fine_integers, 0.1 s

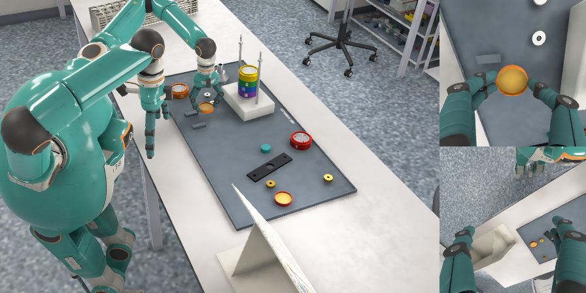R 319 -191 367, 0 0 -100, 1 100 0, 126, tips 0 -75 146, 12 74 147, -12 74 147. L 381 348 66, 0 -1 -100, 94 34 0, 49, tips 0 33 145, 12 -33 147, -12 -33 147. Base. Camera 545 -1090 1108, -6 76 -65, 100 9 1
31911,-19141,36680,89,31377,-4,12610,0,-7490,14558,1152,7364,14674,-1151,7364,14674,38067,34757,6553,17935,25692,-91,4871,0,3315,14533,1151,-3273,14682,-1152,-3258,14678,0,0,0

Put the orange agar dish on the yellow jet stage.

31915,-19144,36682,90,31376,-4,12610,0,-7487,14560,1151,7360,14675,-1152,7360,14675,40195,36162,10453,19310,24789,-119,3410,0,2615,14388,1151,-2679,14607,-1151,-2669,14603,7,-10,-2
